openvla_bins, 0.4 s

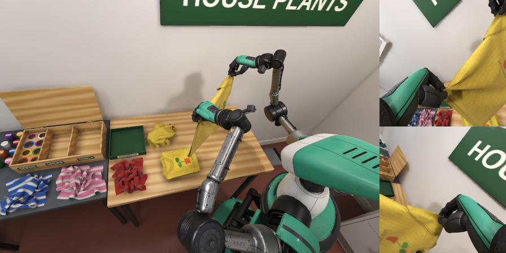R 220 -267 892, -37 42 83, -71 -70 4, 0, tips 17 47 122, 19 60 127, 5 53 125, -12 50 122, -27 51 109. L 53 -35 734, -30 37 88, 54 82 -17, 0, tips 16 -45 122, 16 -60 126, 4 -54 124, -12 -50 122, -28 -53 109. Base. Camera 971, 10 -64 -76

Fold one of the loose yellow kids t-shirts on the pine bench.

133 124 108 129 134 146 1 128 128 128 128 128 128 128 128 128 128 128 128 128 128 128 108 110 116 132 134 143 0 128 128 128 128 128 128 128 128 128 128 128 128 128 128 128 128 128 128
